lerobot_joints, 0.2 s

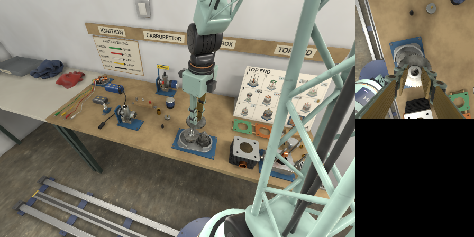R joints 3 13 135 -3 32 -37, 507 -37 177, 1 -3 -100, 58 -81 3, 35. Torso joints 38. Base. Camera 57 187 669, 67 -20 -71, -29 -96 0
{"j1.pos": 3.5, "j2.pos": 12.8, "j3.pos": 135.1, "j4.pos": -2.8, "j5.pos": 31.7, "j6.pos": -36.8, "grip.pos": 20, "t1.pos": 37.7, "forward.pos": 0.0, "left.pos": 0.0, "turn_left.pos": 0.0}

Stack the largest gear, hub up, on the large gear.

{"j1.pos": 2.3, "j2.pos": 13.0, "j3.pos": 135.9, "j4.pos": -0.3, "j5.pos": 31.2, "j6.pos": -37.9, "grip.pos": 0, "t1.pos": 37.8, "forward.pos": -0.1, "left.pos": 0.1, "turn_left.pos": 0.0}
